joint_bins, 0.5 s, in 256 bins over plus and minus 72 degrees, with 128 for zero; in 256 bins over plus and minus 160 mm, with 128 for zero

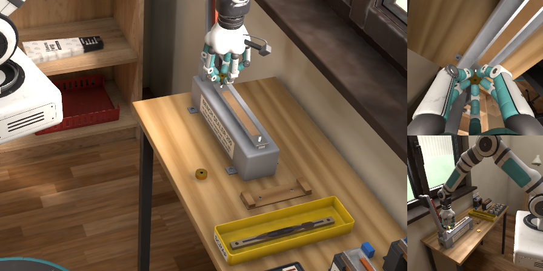R joints 6 39 98 6 43 -158, 620 -44 128, 2 6 -100, -84 54 2, 21, tips 0 -18 146, 17 -6 146, 10 15 146, -11 16 146, -17 -6 145. Torso joints 679. Base. Camera -294 -1063 1051, 50 59 -63, 80 -60 7

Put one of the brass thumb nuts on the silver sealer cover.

128 129 128 128 128 128 10 128 128 128 129 130 128 128 128 128 128 128 128 128 128 128 128 128 128 128
